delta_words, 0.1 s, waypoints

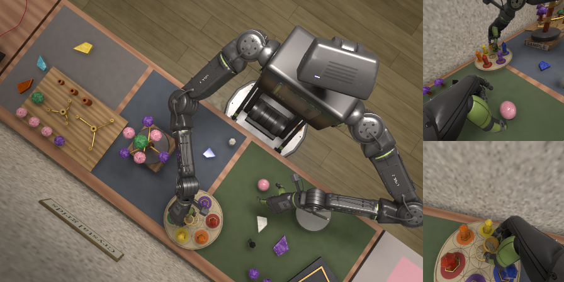R -90 1356 -195, 29 91 -30, -72 0 -69, 22, tips 15 20 124, 15 68 125, 7 45 62, -11 43 56, -22 42 51. L 229 1354 -87, -21 93 31, 83 0 56, 55, tips 15 1 124, 16 -94 125, 6 -44 74, -10 -40 66, -21 -39 59. Base. Camera 1452, 0 100 9, 100 0 0

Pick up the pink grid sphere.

R right 8 down 19 near 7 tipaway 0 close 15t502515497i501487497m500499501r500500500l501499500 L right 0 tipaway 0 close 1t500500500i500500500m500500499r500500499l500500500 B500499500
